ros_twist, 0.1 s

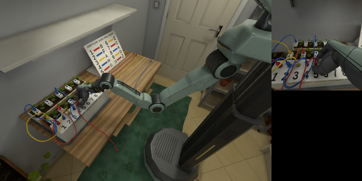R 719 365 954, 16 52 -84, 94 -34 -3, 10, tips 19 36 148, 21 78 150, 9 53 81, -14 50 73. Base. Camera 223 675 1613, 27 -64 -72, -88 -47 9

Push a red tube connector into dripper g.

twist: {linear: {x: -0.024, y: -0.063, z: 0.051}, angular: {x: 0.00, y: 0.00, z: 0.00}}
gripper: {position: 0.009}
thumb: {thumb_x: 0.000, thumb_y: 0.000, thumb_z: 0.000}
index: {index_x: -0.004, index_y: -0.017, index_z: 0.000}
middle: {middle_x: 0.004, middle_y: -0.014, middle_z: 0.022}
ring: {ring_x: 0.000, ring_y: -0.004, ring_z: 0.018}
cmd_vel: {linear: {x: 0.000, y: 0.000}, angular: {z: 0.00}}
